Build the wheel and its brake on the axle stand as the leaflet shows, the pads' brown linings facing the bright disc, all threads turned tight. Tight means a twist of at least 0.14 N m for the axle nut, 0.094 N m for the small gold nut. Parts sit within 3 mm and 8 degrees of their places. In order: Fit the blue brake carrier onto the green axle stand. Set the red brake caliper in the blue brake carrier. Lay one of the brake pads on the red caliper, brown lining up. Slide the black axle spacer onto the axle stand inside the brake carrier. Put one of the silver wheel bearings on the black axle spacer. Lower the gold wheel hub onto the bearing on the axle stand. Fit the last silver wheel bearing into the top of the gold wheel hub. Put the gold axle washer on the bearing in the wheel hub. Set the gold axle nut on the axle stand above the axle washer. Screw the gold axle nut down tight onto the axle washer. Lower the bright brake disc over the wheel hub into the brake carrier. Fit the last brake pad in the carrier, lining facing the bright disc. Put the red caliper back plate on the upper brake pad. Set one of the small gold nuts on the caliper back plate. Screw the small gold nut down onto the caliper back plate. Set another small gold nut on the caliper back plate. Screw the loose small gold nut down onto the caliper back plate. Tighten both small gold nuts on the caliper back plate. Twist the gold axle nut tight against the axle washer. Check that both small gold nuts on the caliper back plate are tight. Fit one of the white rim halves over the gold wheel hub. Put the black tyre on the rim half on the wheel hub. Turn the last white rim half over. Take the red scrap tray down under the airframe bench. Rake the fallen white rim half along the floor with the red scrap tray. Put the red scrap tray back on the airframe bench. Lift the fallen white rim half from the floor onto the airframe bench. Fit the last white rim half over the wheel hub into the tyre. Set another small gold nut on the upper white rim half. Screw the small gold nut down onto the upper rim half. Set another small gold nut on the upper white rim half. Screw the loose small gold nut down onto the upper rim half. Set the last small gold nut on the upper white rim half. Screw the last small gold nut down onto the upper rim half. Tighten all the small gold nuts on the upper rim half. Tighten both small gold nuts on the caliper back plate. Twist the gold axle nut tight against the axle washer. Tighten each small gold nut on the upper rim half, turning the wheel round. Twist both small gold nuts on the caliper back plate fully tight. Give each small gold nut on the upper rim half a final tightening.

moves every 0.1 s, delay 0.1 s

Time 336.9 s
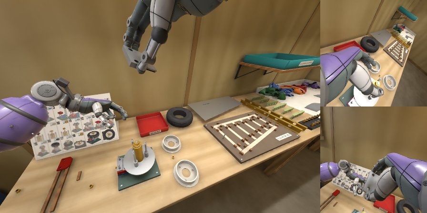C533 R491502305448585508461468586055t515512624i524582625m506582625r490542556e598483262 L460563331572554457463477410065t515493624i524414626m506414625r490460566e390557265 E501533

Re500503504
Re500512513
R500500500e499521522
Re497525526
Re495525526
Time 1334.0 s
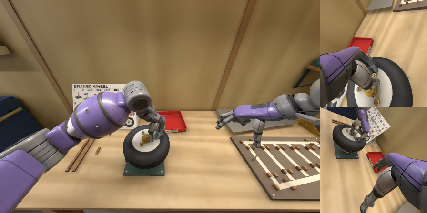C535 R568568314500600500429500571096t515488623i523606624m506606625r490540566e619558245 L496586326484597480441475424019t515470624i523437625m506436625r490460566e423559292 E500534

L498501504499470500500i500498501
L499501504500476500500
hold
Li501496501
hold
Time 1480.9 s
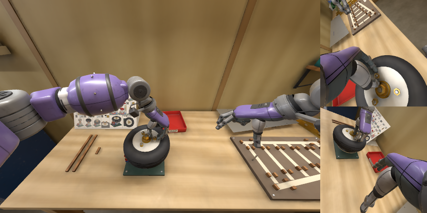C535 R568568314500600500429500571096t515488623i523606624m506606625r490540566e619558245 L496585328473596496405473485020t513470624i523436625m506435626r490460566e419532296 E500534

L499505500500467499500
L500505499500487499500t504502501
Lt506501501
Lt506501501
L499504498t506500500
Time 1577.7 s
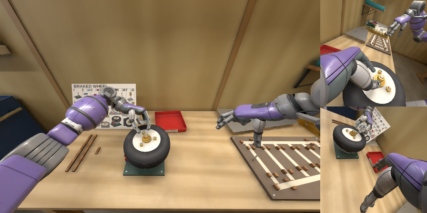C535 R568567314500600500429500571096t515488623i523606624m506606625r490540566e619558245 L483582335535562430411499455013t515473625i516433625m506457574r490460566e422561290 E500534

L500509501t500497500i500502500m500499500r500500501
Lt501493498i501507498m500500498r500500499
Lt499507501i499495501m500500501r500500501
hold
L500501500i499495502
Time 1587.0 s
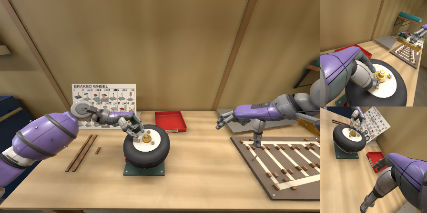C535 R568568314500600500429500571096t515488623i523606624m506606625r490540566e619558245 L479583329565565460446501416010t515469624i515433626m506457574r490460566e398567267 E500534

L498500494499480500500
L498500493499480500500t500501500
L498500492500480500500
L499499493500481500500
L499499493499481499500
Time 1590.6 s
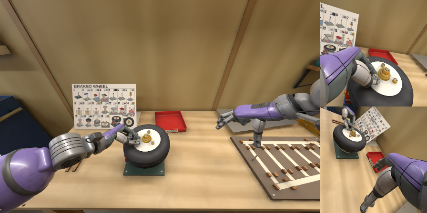C535 R568567314500600500429500571096t515488623i523606624m506606625r490540566e619558245 L477587324576565509512501401003t517467625i516442627m506457575r490459566e387566247 E500534

Lt500488496i502511495m500500497r500500498
L500504500499500499500t500483495i502515494r500500497
Lm500500497
Lt500484495m500500497r500500497
L500504499m500500497
Lm500500497r500500497
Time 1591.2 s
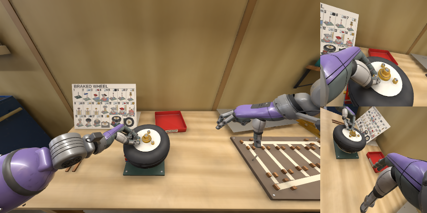C535 R568567314500600500429500571096t515488623i523606624m506606625r490540566e619558245 L477587324576565509512501401001t517466625i516444626m506456570r490459563e387566247 E500534

hold
Lt500480493i503517493m500500497r500499497
Lt502471487i505526487m500500497
L500504500499502500500t502467485i506530484m500500497r500499497
L501503501499504500500i506528485m500499497
L501503501499506500500r500499498
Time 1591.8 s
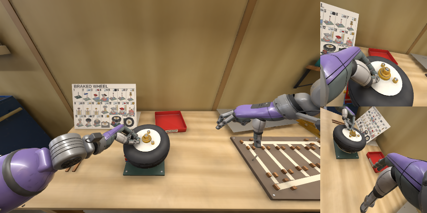C535 R568567314500600500429500571096t515488623i523606624m506606625r490540566e619558245 L477588324576564508511501401000t517462624i517447625m506456565r489458559e386565247 E500534

L500503501499508500500r500499498
L500504501499510500500
L501504501500512500500
L501504501500512500500
L501504501499512500500
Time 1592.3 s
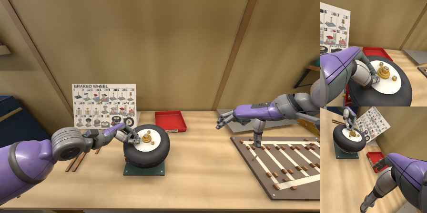C535 R568567314500600500429500571096t515488623i523606624m506606625r490540566e620558245 L477587325577564497496500400000t517463624i516446625m506455563r489457556e385561249 E500534

L501504501499512500500
L501504501499512500500
L501504500499511501500
L502504500499509501500
L502504500499508500500
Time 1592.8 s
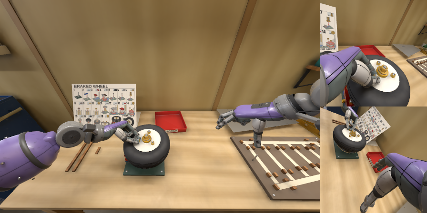C535 R568567314500600500429500571096t515488623i523606624m506606625r490540566e619558245 L477587325575564482476500403000t517465625i516445625m506455563r489457556e386560253 E500534

L501503499t501469485i506528484
hold
hold
Lt500475490i504522489
Lt500491497i501508497
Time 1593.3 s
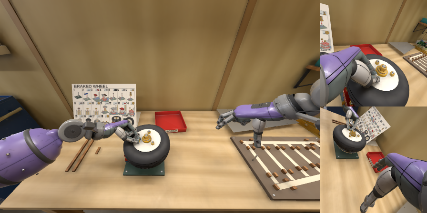C535 R568567314500600500429500571096t515488623i523606624m506606625r490540566e619558245 L477587325573564477470500405000t517463624i516447625m506455563r489457555e387561255 E500534

Lt500501500i500499500
L501503499500501500500t500502500
L501503499t500502500i500498500
Lt499501499i499497499m499501501r500501501
Lt498504500i498493500m499501505r500502505
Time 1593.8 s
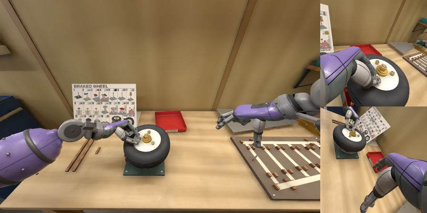C535 R568567314500600500429500571096t515488623i523606624m506606625r490540566e620558245 L477588325573564477470501405003t518467625i517444625m507455564r489457556e387561255 E500534

Lt497504500i498492501m500502507r501503505
Lt496505500i498491501m500502505r501502507
Li498492501m500500505
Lt496503500i499492501r500500505
Lt496503500i499494501m500500502r500500506
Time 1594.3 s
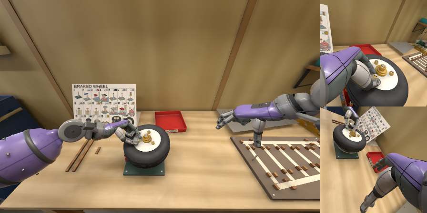C535 R568567314500600500429500571096t515488623i523606624m506606625r490540566e619558245 L478587325573564477469501405008t517470624i515438625m506457571r490461562e387561255 E500534

Li499495501m500500502r500499506
Lt498498500i500502500r500499502
Lt500492499i501508498m500499499r500499499
L500504501499500501500t501487497i502514496m500500497r500500497
L501501502500498507500t500487496i502512496m500500497r500500497
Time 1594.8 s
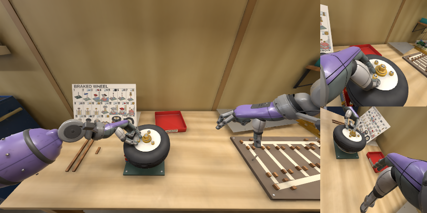C535 R568567314500600500429500571096t515488623i523606624m506606625r490540566e619558245 L477587325573564477470501405007t516469624i515437625m506457574r490461566e387561255 E500534

L501498503502495511500t498505501i499494502m500500502r500499501
L500497506502491509500t497506501i498492502m500500502
L499499507501489504500t497506501i498491502m500500502e499495501
L499500508500488501500i499498500m500500501
L500501508500488500500
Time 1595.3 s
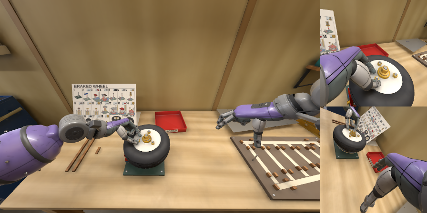C535 R568567314500600500429500571096t515488623i523606624m506606625r490540566e619558245 L477587327567573486480500402014t516475625i515435625m506457573r490460566e387558257 E500534

L501501508500488500500t498495499i500501500
L502502508500489500500t498491499
L504502507500490500500t499488498
L505503506501492500500t500485498
L504503504501495500500t502484498
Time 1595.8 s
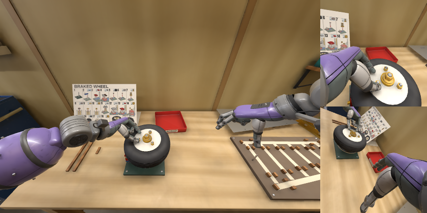C535 R568568314500600500429500571096t515488623i523606624m506606625r490540566e620558245 L478587331568573499500499400020t512481625i515435625m507457574r490460566e388561257 E500534

Lt503481497
Lt505480497
Lt504482497
Lt503488498
Lt501494499
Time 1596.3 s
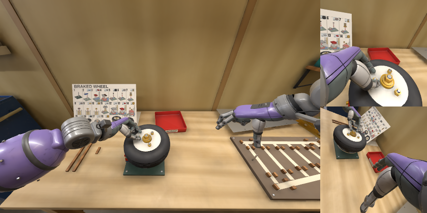C535 R568568314500600500429500571096t515488623i523606624m506606625r490540566e619558245 L478587331568573502504500400008t515469624i515435625m507457574r490460566e389562257 E500534

L500501500t500502500
Lt499506501
Lt499506501
hold
Lt500503501
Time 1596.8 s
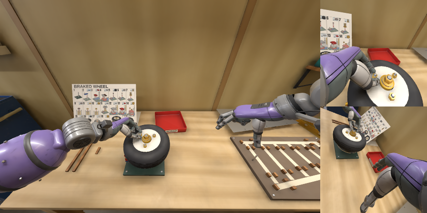C535 R568568314500600500429500571096t515488623i523606624m506606625r490540566e619558245 L478587332568573503504500400008t515469624i515436625m507457574r490460566e389562257 E500534

L500501501500502500500t500501501i500501500
L500502502500506500500
L501503503500508500500t499501500i500501500
Lt498500500i500501500
hold
Lt497499499
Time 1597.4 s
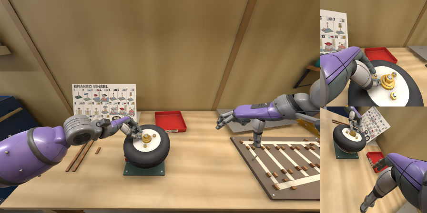C535 R568568314500600500429500571096t515488623i523606624m506606625r490540566e619558245 L479587333568573498496500400009t517471625i515438625m507457574r490460566e389561258 E500534

hold
Lt496499499i499499500
hold
Lt498496500i500504500
Lt499496500
Lt499496500
Lt499496500i501505500
Lt499496500
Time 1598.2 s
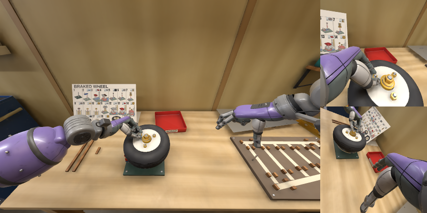C535 R568568314500600500429500571096t515488623i523606624m506606625r490540566e619558245 L479587333568573498496500400004t516467624i516441625m507457574r490460566e389561258 E500534

L500503500t499498499i500502499
Lt499493497i501507497m500500499r500500498
Lt500488496i502512495m500500497r500500497
L500502500t500486495i502513495r500500497
Lm500500497r500500497
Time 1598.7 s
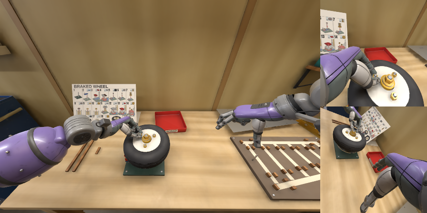C535 R568568314500600500429500571096t515488623i523606624m506606625r490540566e619558245 L478587333568573498496500400002t517466624i516443625m507457572r490460564e389561258 E500534

Lt499487496m500500497r500500497
Lm500500497r500500497
hold
Lt500480493i503519492m500500497r500499497
L500502500499502500500t502471487i506528486m500500497
L500502500499503500500t502470486i506528485m500500497r500499498
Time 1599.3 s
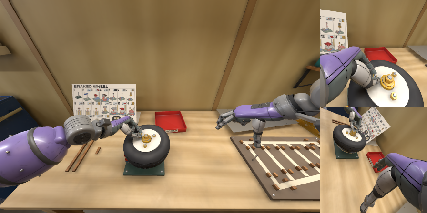C535 R568568314500600500429500571096t515488623i523606624m506606625r490540566e619558245 L479587333568573497496500400000t517465624i516443625m507456567r490459559e389561258 E500534

L500502501500505500500i506529485m500500497r500499498
L500502501500508501500
L500502501500510501500
L500502501499512500500m500499499r500499499
L500502502499512500500
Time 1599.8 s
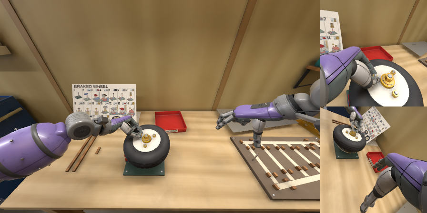C535 R568568314500600500429500571096t515488623i523606624m506606625r490540566e619558245 L479587333567573489484500401000t517465624i516443625m507456564r490458556e389560260 E500534

L501502502500513500500
L501502501500513500500
L501502501500513500500
L501502501500512500500
L501502501500511500500
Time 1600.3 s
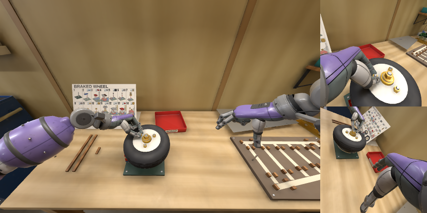C535 R568568314500600500429500571096t515488623i523606624m506606625r490540566e619558245 L479587333563573474462500408000t517465624i516443625m507455563r490457556e392560264 E500534

L501502501500509501500
L501502501500507501500
L500502500
hold
hold
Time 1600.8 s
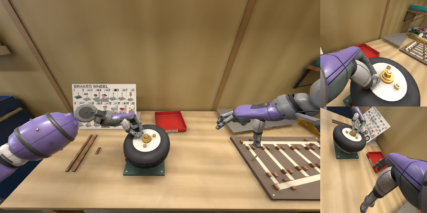C535 R568568314500600500429500571096t515488623i523606624m506606625r490540566e619558245 L479587333560573467452500412000t517465624i516443625m507455563r490457556e395562267 E500534

Lt501483494i503517493
Lt500498500i500502500
Lt500501500i500499500
Lt500501500i500498500
Lt500501499
Lt499502500i499497500
Lt499503500i499496500
hold
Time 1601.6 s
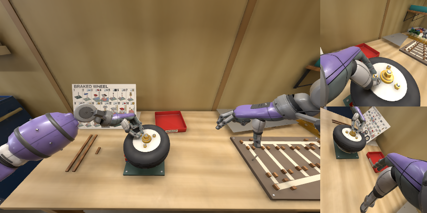C535 R568568314500600500429500571096t515488623i523606624m506606625r490540566e619558245 L479588333560573467452500413005t517468624i516441624m507455563r490457556e395562267 E500534

Lt499503500i499496501
Li499496501
Li499496501
Li499496501
Li499496501
Li499496501
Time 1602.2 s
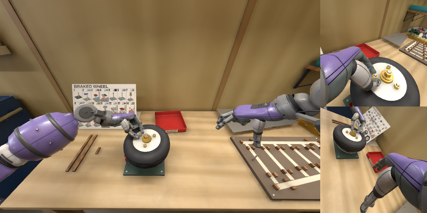C535 R568568314500600500429500571096t515488623i523606624m506606625r490540566e619558245 L479587333560573467452500413008t517470624i516439624m507455563r490457556e395562267 E500534

Lt498497500i500500501m499501511r500503511
Li500501501
Lt498496501i499498501
Lr500500502
Lt498496500
Lt498494500
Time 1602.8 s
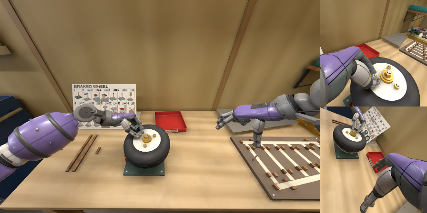C535 R568568314500600500429500571096t515488623i523606624m506606625r490540566e619558245 L479587333560573467452500413004t517467625i516439625m506456574r490460566e395561268 E500534

hold
Lt498498500i500501500
Lt499495498i501507498m500500499r500500499
Lt499490496i502512496m500500497r500500497
Lt499486494i502515495
Lm500500497r500500497
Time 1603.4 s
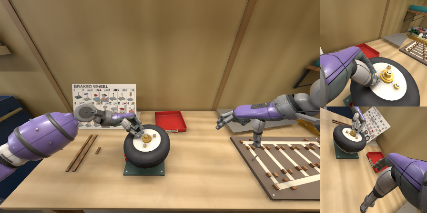C535 R568568314500600500429500571096t515488623i523606624m506606625r490540566e619558245 L479587333560573467452500413000t517463625i516440625m506456572r490460564e395561267 E500534

Lt499486495m500500497r500500497
Lm500500497r500500497
Lm500500497r500500497
hold
Lt500486495m500500497r500499497
L500502500499501500500t501479491i504520492m500500497
L500502500499502500500t502470485i505528486m500500497
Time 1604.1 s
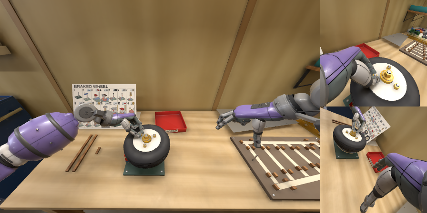C535 R568568314500600500429500571096t515488623i523606624m506606625r490540566e619558245 L479587333560573467451500413000t517463624i516441625m506456566r490459558e395561267 E500534

L501501500500503500500t501474488i504525488m500499497r500499499
L501501501501505500500t501473487i503527486
L501501501500508500500t502472486i504529485r500499499
L501502501500510500500t502471486i505528486r500499499
L501501501500512500500e510499513
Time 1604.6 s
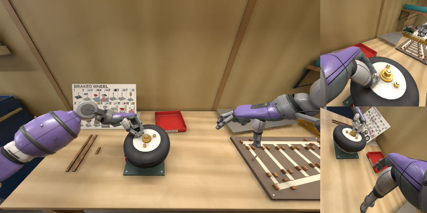C535 R568568314500600500429500571096t515488623i523606624m506606625r490540566e619558245 L479588333557573461444500417000t517462624i517441625m506455563r490458556e397562270 E500534

L501501501500513501500
L502502501500513501500
L502502501500513500500
L501502501500513500500
L501502501500512500500
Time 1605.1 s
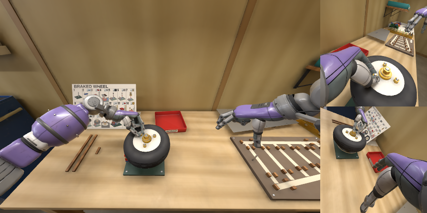C535 R568568314500600500429500571096t515488623i523606624m506606625r490540566e619558245 L479587333547573450427500432000t517462624i516441625m506455563r490457556e403562276 E500534

L501502500500511501500
L501501500500509501500
L501501500500507500500
hold
hold
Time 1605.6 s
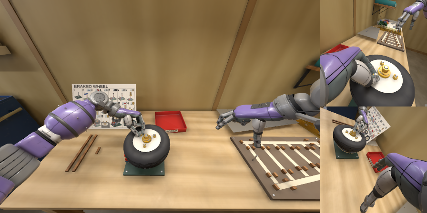C535 R568568314500600500429500571096t515488623i523606624m506606625r490540566e619558245 L479587333539573443417501444000t517461624i516442625m506455563r490457556e409561282 E500534

Lt501476490i504523490
Lt500491497i501509497
Lt500500499i500501500
Lt500502500i500499500
Lt500502500i500498500
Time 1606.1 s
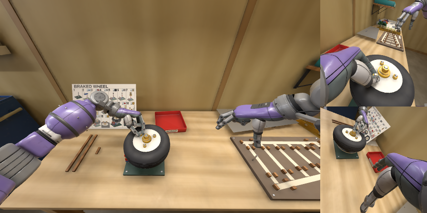C535 R568568314500600500429500571096t515488623i523606624m506606625r490540566e619558245 L479587333539573443417501444000t518463624i516441625m506455563r490457556e409561282 E500534

Lt500502500i500498500
Lt499503500i499497500
Li499497500
hold
Li500497500
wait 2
Li499498500
Li499498500
hold
Lt497504500i499499501m500502512r500503510
L501501500500498501500t498499500i500499501m500502511
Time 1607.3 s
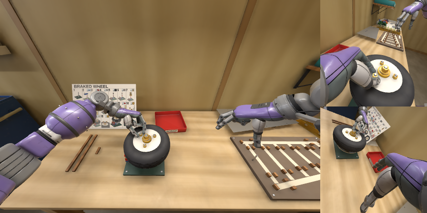C535 R568568314500600500429500571096t515488623i523606624m506606625r490540566e619558245 L479588333538573443417500444006t517466624i516437624m506455563r490457556e409561282 E500534

L502501501500495501500t499494498i501504499m500500506r500501505
Lt499489497i501508498m500500497r500499498
Li500506498m500500497r500500497
Lt499495499i500501500m500500497r500500497
Lt499497499i500499500m500500497r500500497
